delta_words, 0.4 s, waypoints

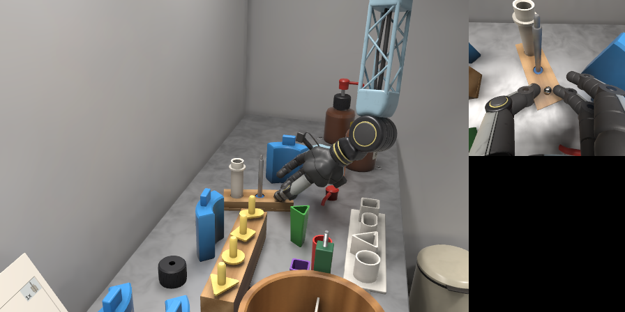R 137 572 1030, -63 70 34, 42 -5 90, 23, tips 0 -24 176, 30 45 178, 0 22 178, -30 64 178. Base. Camera 623, 0 42 91, 100 -1 0

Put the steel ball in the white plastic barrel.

R right 1 up 3 away 1 tipaway 0 open 1t500498500i500500500m500500500r500499500 B500500500
